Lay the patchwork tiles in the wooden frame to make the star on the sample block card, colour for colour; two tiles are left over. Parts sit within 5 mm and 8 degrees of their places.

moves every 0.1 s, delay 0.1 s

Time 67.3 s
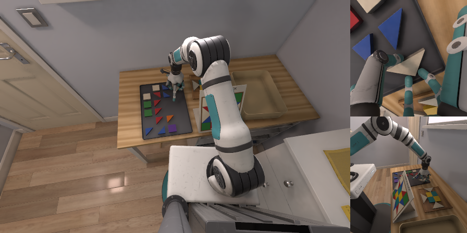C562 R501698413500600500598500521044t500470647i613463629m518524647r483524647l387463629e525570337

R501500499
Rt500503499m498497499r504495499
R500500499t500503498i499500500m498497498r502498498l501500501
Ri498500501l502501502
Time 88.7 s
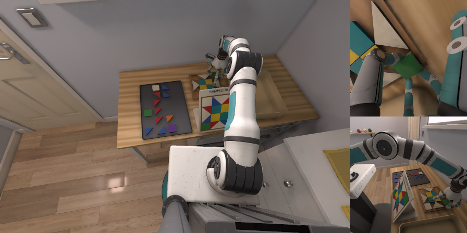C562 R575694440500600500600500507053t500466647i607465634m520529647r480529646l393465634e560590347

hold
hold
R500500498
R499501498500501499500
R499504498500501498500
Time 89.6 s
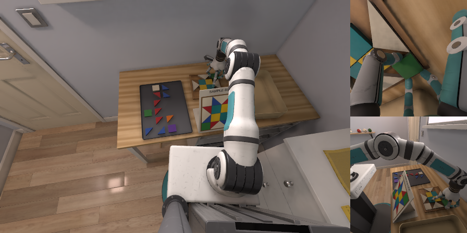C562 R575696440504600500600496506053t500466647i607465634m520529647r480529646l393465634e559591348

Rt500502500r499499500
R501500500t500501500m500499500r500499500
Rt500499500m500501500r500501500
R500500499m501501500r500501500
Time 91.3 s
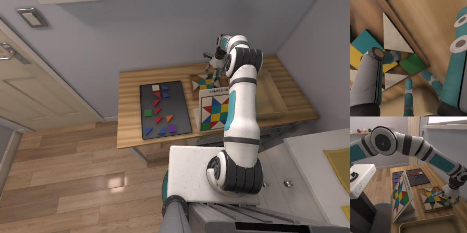C562 R569691438500600500600500507060t500462647i612464630m522531647r478531646l388464630e557585346

R440493484500498500500l497499497
R437495483
R437496483500499501500
R437497484500498501500
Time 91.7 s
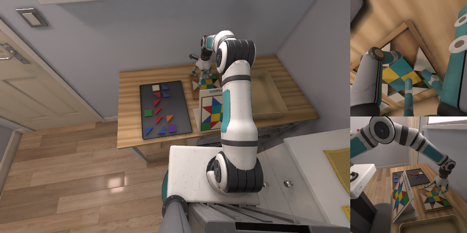C562 R544688433501600500600499509060t500462647i613463629m522531647r478531646l389464631e545576343

R438498484
R438500483500499500500
R438500483500498500500
R437500484
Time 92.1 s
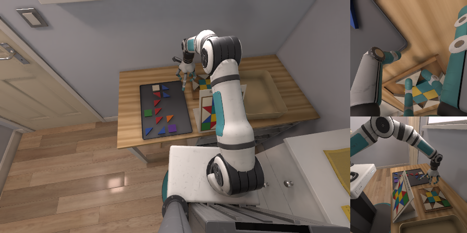C562 R516688426501600500599499511060t500462647i613463629m522531647r478531646l388464630e533572340

R437502484500499501500
R438503484500498501500
R439504484
R445505485
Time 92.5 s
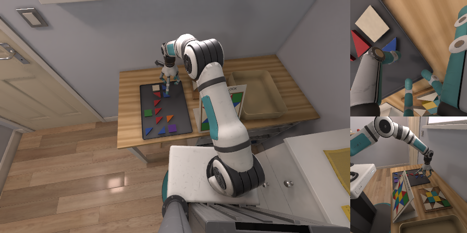C562 R489689420501600500599499513060t500462647i613463629m522531647r478531646l388464630e520574337

R453505487500499501500
R468507491
R481507494500499501500
R492505497
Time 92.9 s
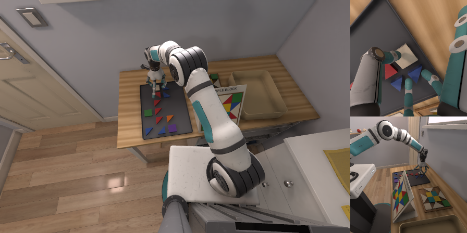C562 R469692415500600500599500515060t500462647i613463629m522531647r478531646l388464630e510579336

hold
hold
hold
hold
hold
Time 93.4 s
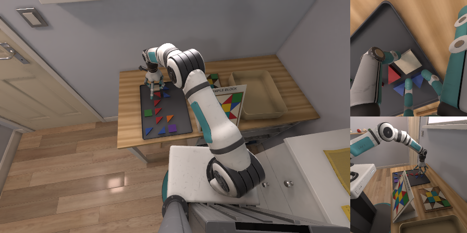C562 R466694414500600500599500515060t500462647i613463629m522531647r478531646l388464630e509581336

R502498499
hold
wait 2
R501502499
R502506499
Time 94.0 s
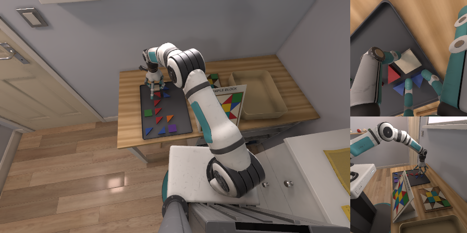C562 R467694414500600500599500515060t500462647i613463629m522531647r478531646l388464630e509580336

R502508499
R501507499
R500505499
R501503499t500503500m499498500r501499500l499499499
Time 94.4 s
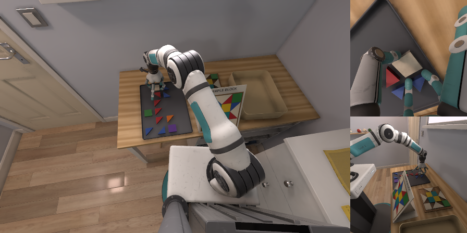C562 R467697414500600500599500515060t500462647i613463629m522531647r478531646l388464630e509582336

R501502499t500506500m497496500r503496500
hold
Rt500506500m497496500r503496500l499500499
Rt500503499m500498500r500499500
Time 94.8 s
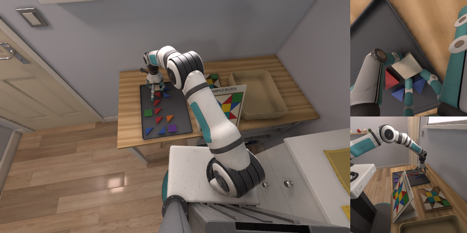C562 R467699414500600500599500515054t500466647i613463629m520529647r480529647l388463630e509583337

Ri497501502m500498499r500499499l501501501
Ri496501503l501501501
Ri496501504r500498499l501500501
R501496499
R501492499
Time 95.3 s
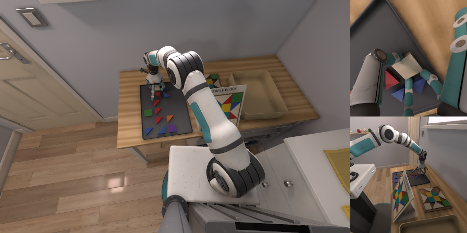C562 R467699414500600500599500515053t500466647i610464632m520529647r480529646l391465632e509583337

R501488499
R502486499i501500499
R506488500500497500500
R512490503500492500500
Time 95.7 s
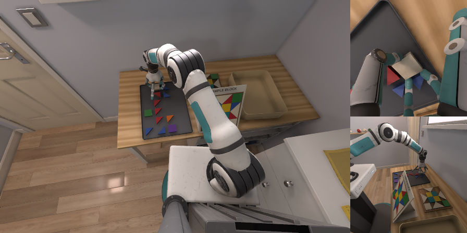C562 R467695414500600500599500515053t500466647i608465633m520529647r480529646l390464632e509581336

R525491508500485500500
R538493512500478500500
R548494515500473500500
R553494518500469500500
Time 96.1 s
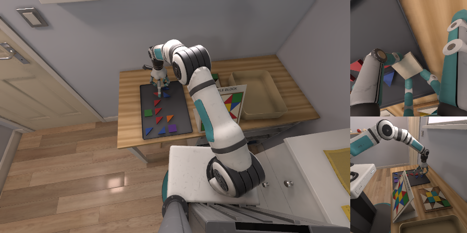C562 R477691417500600500593500536053t500466647i607465634m520529647r480529646l390464632e514577337

R555496518500467500500
R556498518500466500500
R556498518500466499500
R556499518500467499500
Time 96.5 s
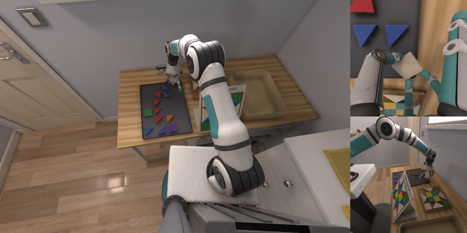C562 R500690425499600500566501575053t500466647i607465634m520529647r480529646l390464632e525576340

R555500518500467500500
R554501518500467500500
R549502516501470500500
R542504513501475500500
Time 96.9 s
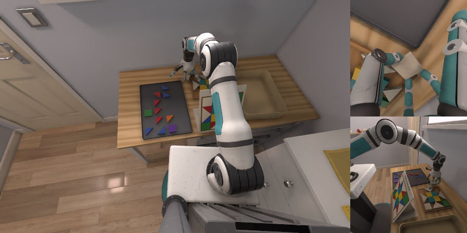C562 R523690433500600499523501597053t500466647i607465634m520529647r480529646l390464632e536580344

R530505509500482500500
R518506505500489499500
R508503502
hold
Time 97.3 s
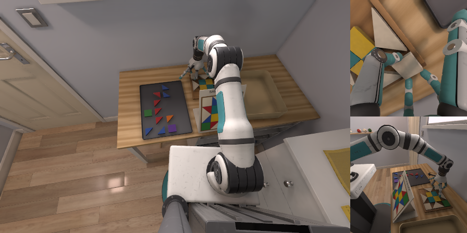C562 R536693438500600499496501600053t500466647i607465634m520529647r480529646l390464632e542585347

hold
hold
R500500499501499500500
R500502498502499501500
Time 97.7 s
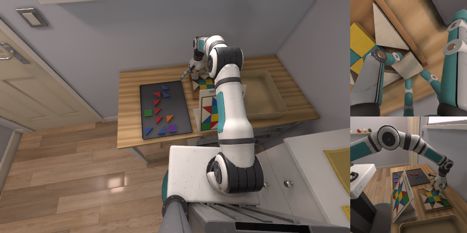C562 R537693438500600500494500600053t500466647i607465634m520529647r480529646l390464632e542585347

R501504498503500501500
R501505498503500500500
R501505498502500500500
R500504499
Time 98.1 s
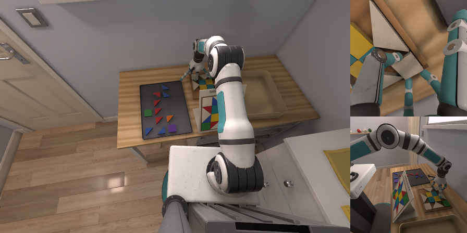C562 R537696438500600504493496600053t500466647i607465634m520529647r480529646l390464632e542583346

R501502499501500500500
R500501499t500502499i502499499m499499500r500499500
Rt500501500i501500499m500499500
R500500499t500499500i499500500m501500500r500501500
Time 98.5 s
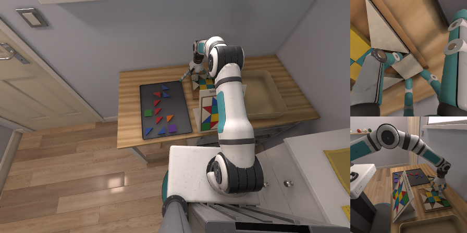C562 R537697438500600505493495600053t500466647i608465634m520529647r480529646l390464632e542583346

Ri499500501m501500500
Rt500499500i498501502m501501500r499501500
Rt500499500i498501502m501502500r499501500
Rt500498500i500501500m502502500r498501500
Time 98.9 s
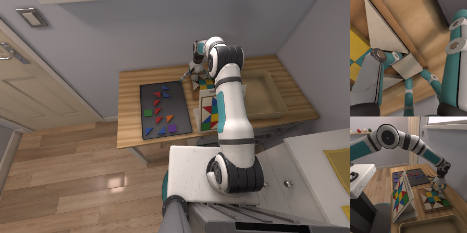C562 R537697438500600505493495600056t500465647i607465635m521529647r479530647l390464632e542584346

Ri501500499m502502500r499500500
R501496499m501501500
R501493500499500500500i499500501r501500500
R501490500498500500500t500499500i502499498l499500499
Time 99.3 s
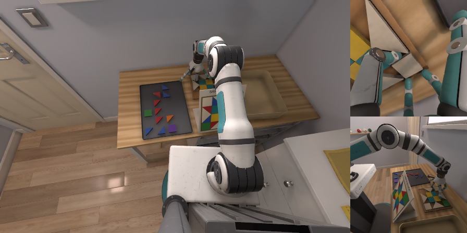C562 R537696438500600504493496600059t500463647i607466634m522531647r478530647l390464632e542583346

R500488499497500500500i504498497m500499500r500501500l498500498
R496487495t500499499i504498496r499500500
R490489490498500500500t500500499i504499497l497499497
R480490480i504499496
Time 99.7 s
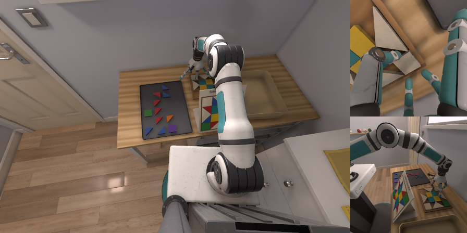C562 R535692437500600501493499600059t500462647i608465633m522530647r478530647l391465633e542583346

R470492470499499500500
R461493462i503499497l496499496
R456494457500498500500
R454495455
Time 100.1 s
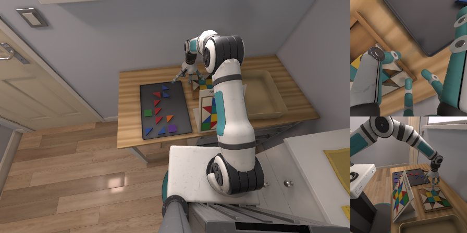C562 R521689424500600500492500600059t500462646i612464630m522530647r478530647l390464632e536572340

R454496455
R454497455499499501500
R454498455499498501500
R454499455
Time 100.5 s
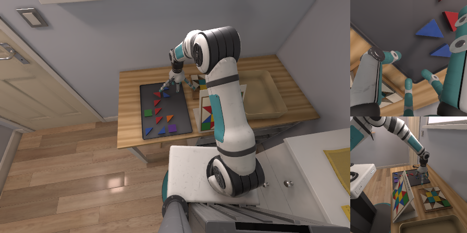C562 R501688405500600500490500599059t500462646i613464629m522530647r478530647l390465632e527561331

R454500455500498500500
R454501455
R454502456
R454503456499499501500
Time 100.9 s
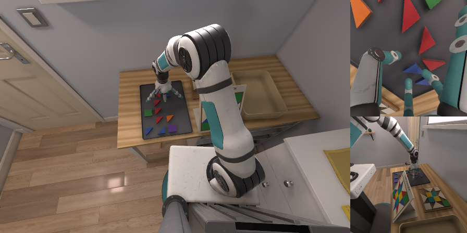C562 R480689386501600501488499599059t500462646i613464629m522530647r478530647l390465632e517555322

R455504457499498501500
R459505460
R465505465500499501500
R476507476500499501500
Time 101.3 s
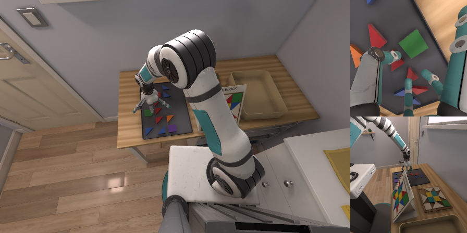C562 R462691369501600500486500599059t500462646i613464629m522530647r478530647l390465632e507554315

R487508486
R495505494
R499501497
hold
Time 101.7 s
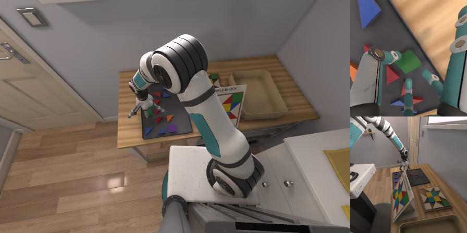C562 R456694364500600500485500599059t500462646i613464629m522530647r478530647l390465632e503556313

hold
R501502499
R501506500
R501508500
R501507499
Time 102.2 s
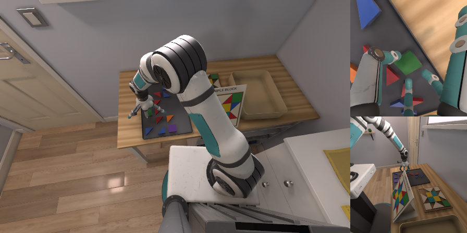C562 R456695364500600500485500599059t500462646i613464629m522530647r478530647l390465632e502556313

R501505499
R501503499t500501500m499499500r501499500l497499497
R501501499t500504500m497496500r503496500
R501500499
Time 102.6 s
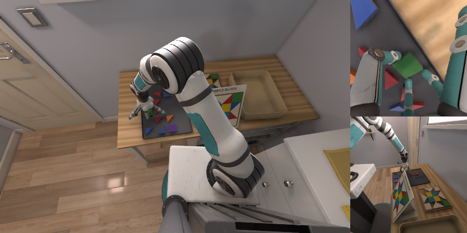C562 R456698364500600500485500599059t500462646i613464629m522530647r478530647l390465632e501558314

Rt500504500m497496500r503496500
Rt500501500m499499500r501499500
Rt500501499i498500502m499499499r501499499l499499499
Ri496501503
Ri496501504m500499499r500499499l500499500
R500496499
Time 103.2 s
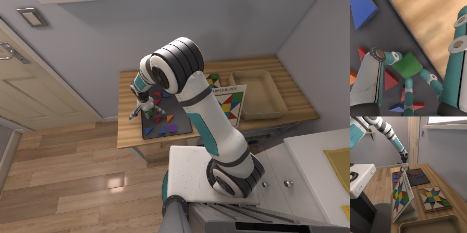C562 R456698364500600500485500599053t500465646i612464630m520528647r480528647l390464632e501558314

R500493499t500502500i498501502l501501501
R501489499i499500500
R502487500500499500500
R506487502500496500500i500500499
